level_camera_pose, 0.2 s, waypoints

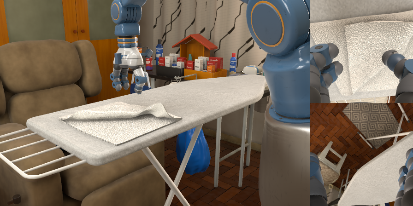R 399 87 934, 0 100 0, -100 0 0, 115, tips 0 -72 116, 15 70 117, -15 70 117. L -79 210 935, 2 100 -3, 67 -3 -74, 58, tips 0 41 116, 16 -40 117, -16 -39 117. Camera 1179, 0 28 96, 100 1 0
R600522484500600500400500500115t500500500i500500500m500500500 L480553484502600497567497426058t500500500i500500500m500500500

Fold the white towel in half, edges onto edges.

L480553484502600498567497426058t500501500
